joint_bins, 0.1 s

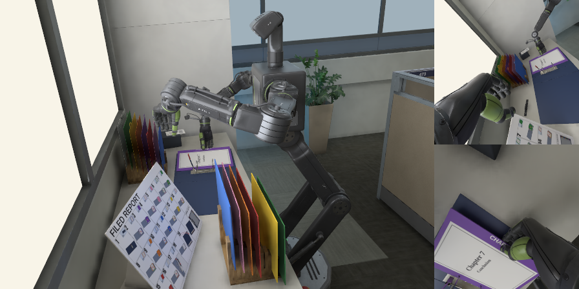R joints 19 77 -50 91 97 -56 92, 353 -383 30, 3 83 -55, 1 -55 -83, 0, tips 15 41 124, 22 53 126, 4 54 126, -14 54 124, -27 53 110. L joints 96 75 -78 99 130 -69 -46, 441 272 392, 9 -23 -97, -33 91 -25, 29, tips 15 -25 124, 21 -69 125, 4 -69 125, -12 -70 122, -27 -72 109. Torso joints 445. Base. Camera 314 1376 775, -2 -92 -38, -100 5 -7

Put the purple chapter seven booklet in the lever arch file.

128 128 128 128 128 128 128 0 127 126 128 128 130 128 128 130 128 128 130 129 127 130 128 128 128 128 128 128 128 128 77 128 128 128 128 128 128 128 128 128 128 128 128 128 128 128 128 128 128 128
